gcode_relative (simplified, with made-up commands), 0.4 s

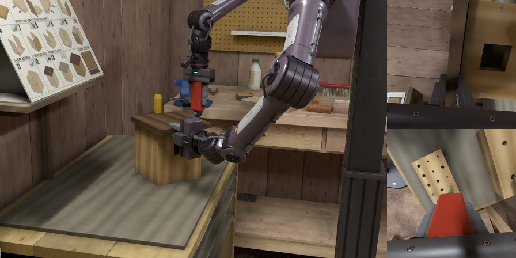R 462 -247 203, 0 0 -100, 96 -29 1, 42. L 443 132 191, 74 -68 1, 0 -1 -100, 15. Base. Camera 19 1569 595, 24 -94 -26, -97 -25 2

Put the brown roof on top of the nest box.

T1 G91 G1 X0.8 Y-0.8 Z10.7 A0.0 B0.0 C0.0 S31.8
T2 G91 G1 X-0.6 Y-1.7 Z-1.7 A0.0 B0.0 C0.0 S0.0
